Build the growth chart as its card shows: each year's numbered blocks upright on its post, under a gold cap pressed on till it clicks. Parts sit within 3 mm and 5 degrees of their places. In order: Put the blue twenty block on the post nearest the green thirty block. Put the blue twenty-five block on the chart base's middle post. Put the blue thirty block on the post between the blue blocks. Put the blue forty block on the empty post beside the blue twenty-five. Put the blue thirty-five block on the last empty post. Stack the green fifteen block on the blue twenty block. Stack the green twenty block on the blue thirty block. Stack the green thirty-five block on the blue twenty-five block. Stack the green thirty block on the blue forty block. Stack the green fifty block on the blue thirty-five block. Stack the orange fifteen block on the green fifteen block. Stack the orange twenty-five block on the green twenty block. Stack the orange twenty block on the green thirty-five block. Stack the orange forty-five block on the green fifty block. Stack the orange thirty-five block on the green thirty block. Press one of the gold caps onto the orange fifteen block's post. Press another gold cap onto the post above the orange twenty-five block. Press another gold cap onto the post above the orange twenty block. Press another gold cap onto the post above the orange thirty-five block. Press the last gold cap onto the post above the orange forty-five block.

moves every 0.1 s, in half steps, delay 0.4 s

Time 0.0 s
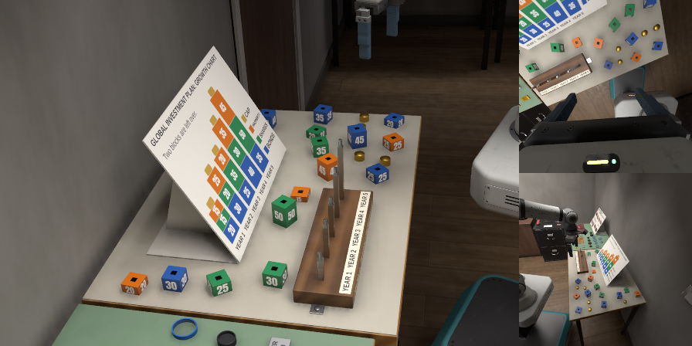C533 R550640565500600500555500583110e640564577

hold
B500500503
B498500510
B496500522
B494500536
R501500498 B493500550
R500500498 B491500564
B490500577
R502500498 B489500589
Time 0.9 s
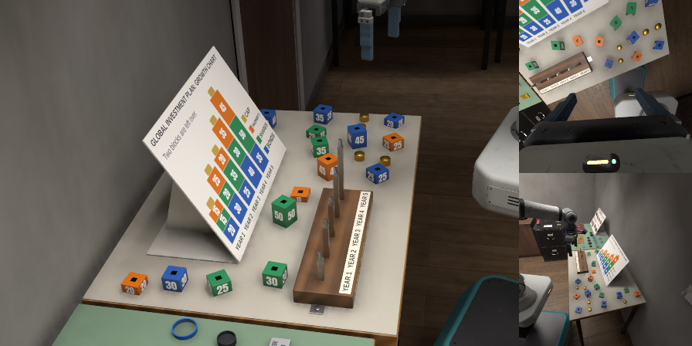C533 R551640562500600500554501584110e640564577

B488500600
R500500498 B487499609
R504498500 B486500616
R500500498500498500500 B486501622
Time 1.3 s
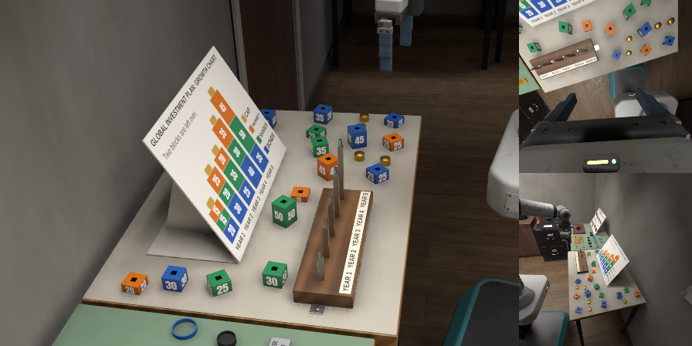C533 R557640547500600500543501590110e643564573

B485499628
B485498628
B487500626
B486498622
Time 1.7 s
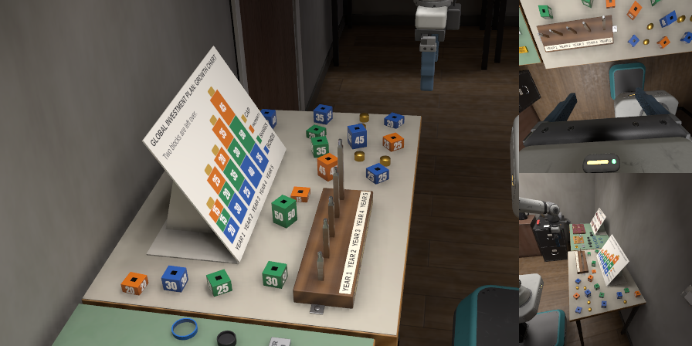C533 R568640525500600499524501597110e648564568

B484496615
R507492509 B488500605
B488498596
B485494578
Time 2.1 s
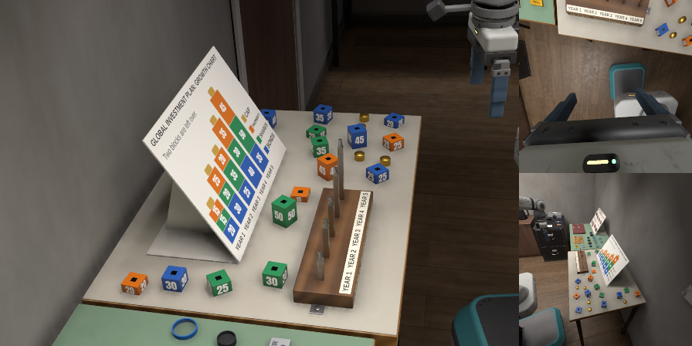C533 R586641500500600500499500600110e653564562

B489498565
B491499555
R495504497 B493496541
B497497529
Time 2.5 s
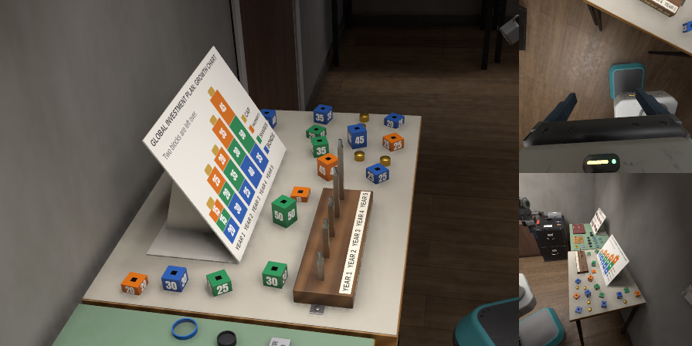C533 R608640484500600500476500597110e659564558

R496502499500502500500 B501498519
B508497511
B518497508
B529497508
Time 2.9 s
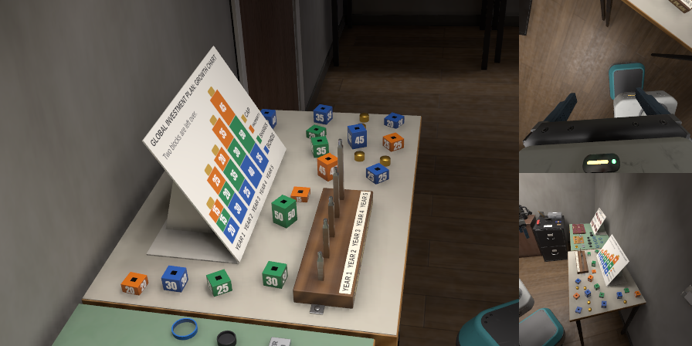C533 R621639479500600499466501594110e664564557

B539497509
B546498510
B550499512
B552499512
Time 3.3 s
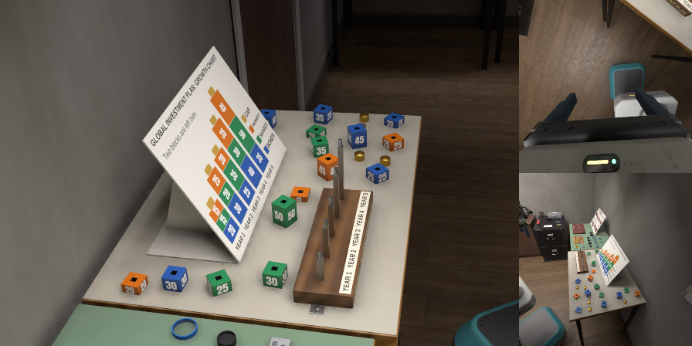C533 R617640476500600500466500594110e661564556

B551500512
B547500512
B539500512
B530500512
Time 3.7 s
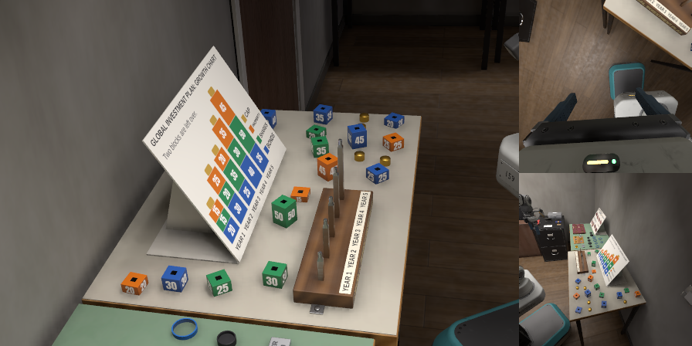C533 R599640470500600500466500594110e645564550

B519501512
B509501509
B505501497
B507501476
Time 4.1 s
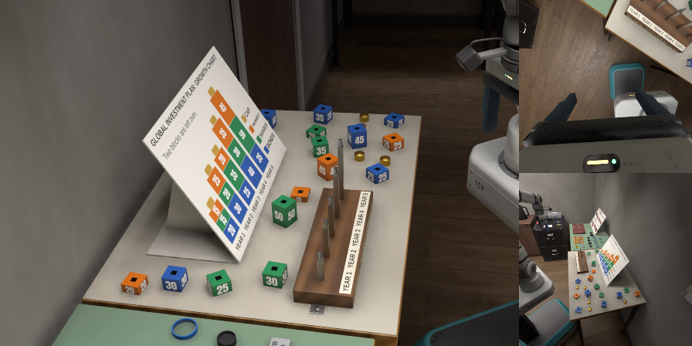C533 R582640464500600500466500594110e627564544

R497500500 B512501452
B515501431
R499500502 B516501418
R500500500 B515500413
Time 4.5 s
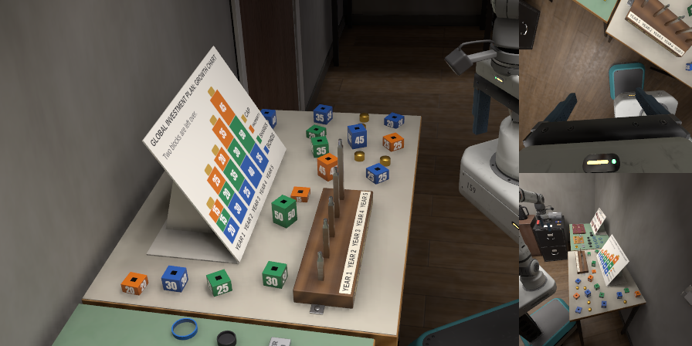C533 R579640462500600500466500594110e622564542

R496500502 B513500418
B509500429
B506499451
hold
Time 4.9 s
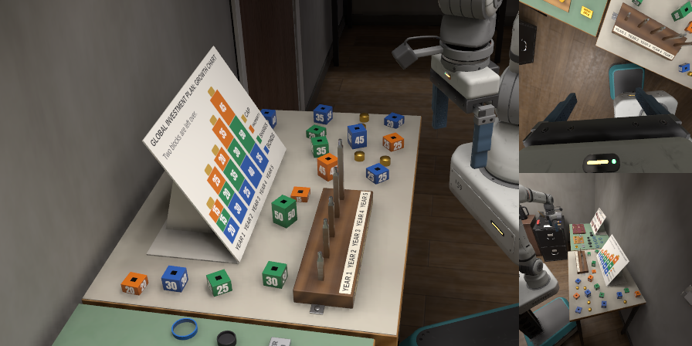C533 R561640470500600500479500598110e616564543

R503500499
hold
R500500500
hold
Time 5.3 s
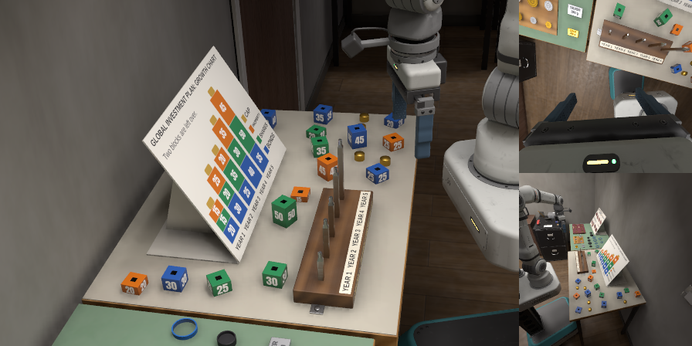C533 R548640478500600500491500600110e611564544

hold
hold
hold
hold
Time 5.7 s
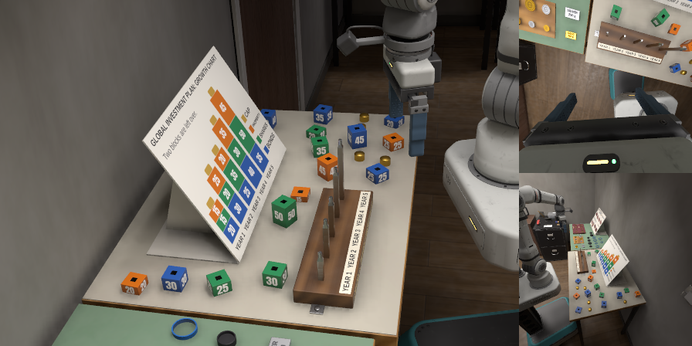C533 R547640479500600500493500600110e611564544

hold
R502514512500502500500 B500500500
R505530526501504498500
R509546558500508494500
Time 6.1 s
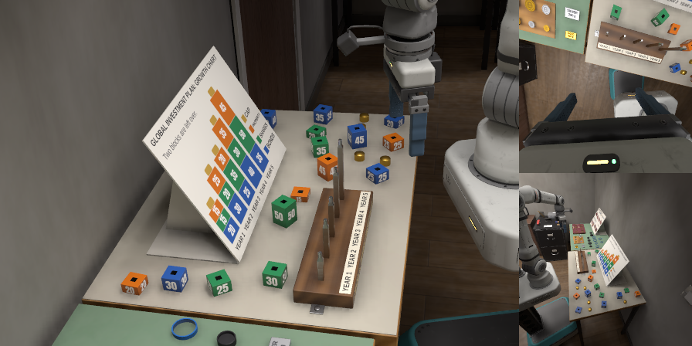C533 R547640479500600500493500600110e611564544

R515550586499512491500
R518550611500518489500
R519548622500520489492
R520546625501520487500
R522544628499518487478
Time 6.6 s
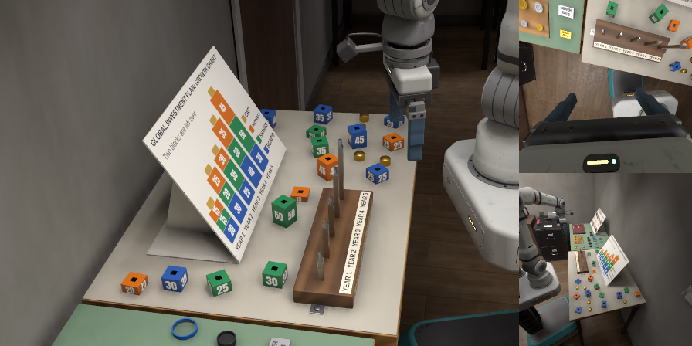C533 R548645484502600500496500600110e612564546

R521542629499518487500
R521540629501520487481
R521540629501520487500
R521538629499520487482
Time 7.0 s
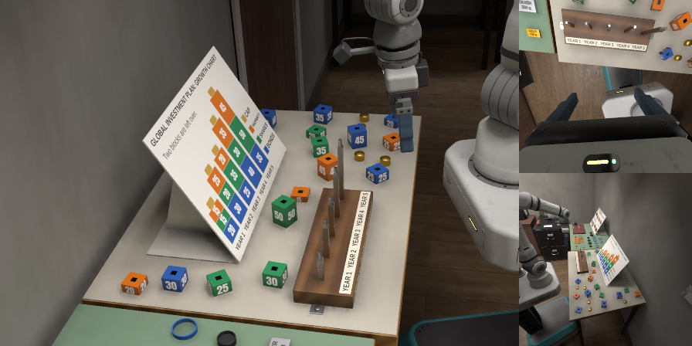C533 R551655507509600498508501600102e621564551

R521538629498518488500
R521538629498518488482
R521540629499518487500
R519540629499520487500
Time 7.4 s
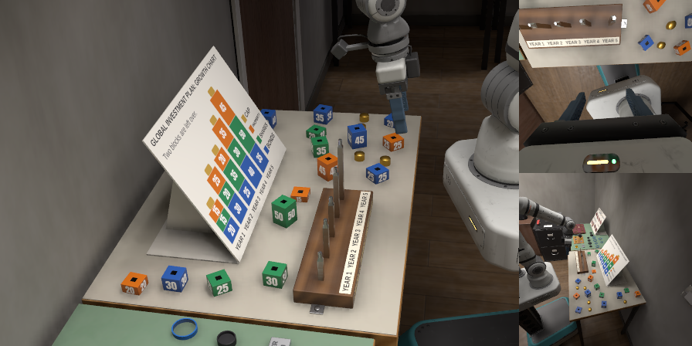C533 R556664533518598495522501598075e626565549

R519542629499520487500
R519542629498520488500
R518542630496518488500
R517544628496518488500
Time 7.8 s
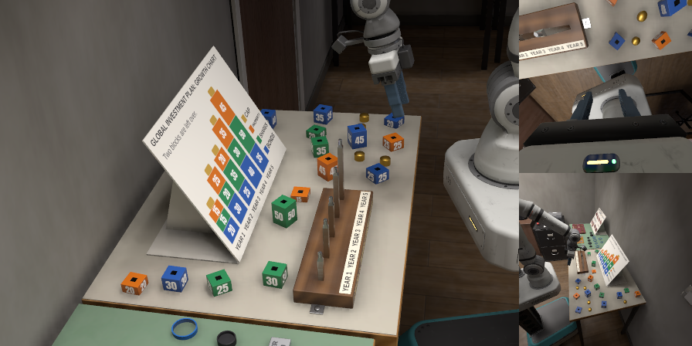C533 R560672558525596489535502594048e620564546

R518546626496518488500
R518548626496518490500
R519552624496518490500
R518558622496518490500
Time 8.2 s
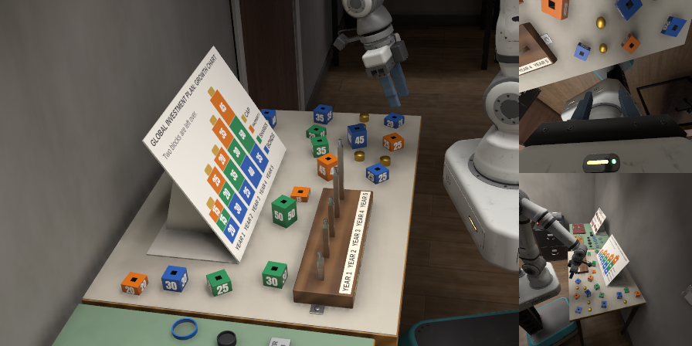C533 R564680583531593482548501588048e603565554

R516564610496516490500
R513566596497514492500
R509560564498508495500
R505550536499504497500
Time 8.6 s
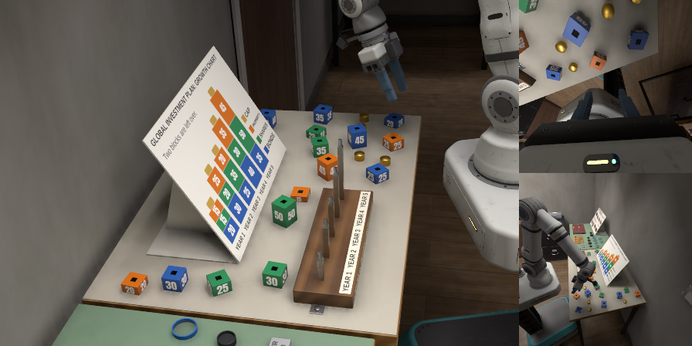C533 R567689607535590473559501581048e590571574

R501534513
R500522506
hold
hold
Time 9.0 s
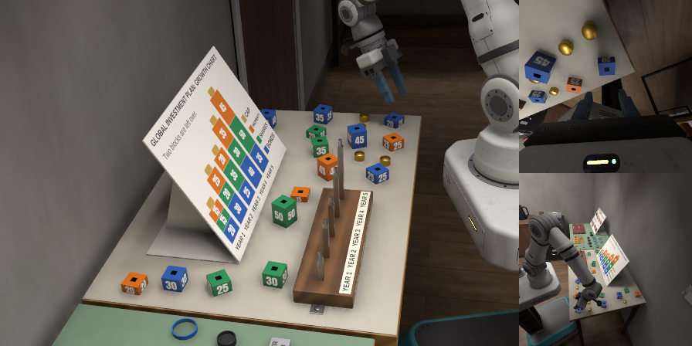C533 R570702626536587466567501575048e582581594

hold
R500500500
hold
R499510497500502500500
